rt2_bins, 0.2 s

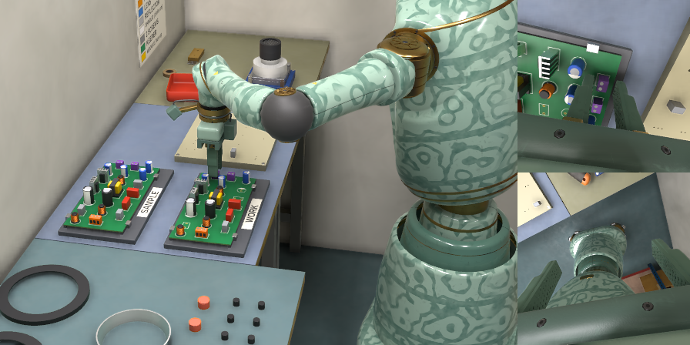R 402 -129 301, 0 0 -100, 0 -100 0, 110. L 476 353 29, 0 0 -100, 21 -98 0, 25. Base. Camera -228 1787 953, 33 -80 -51, -92 -39 1

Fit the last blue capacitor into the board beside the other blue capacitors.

0 128 128 128 128 128 128 0 137 109 139 128 128 128 197 128 128 128
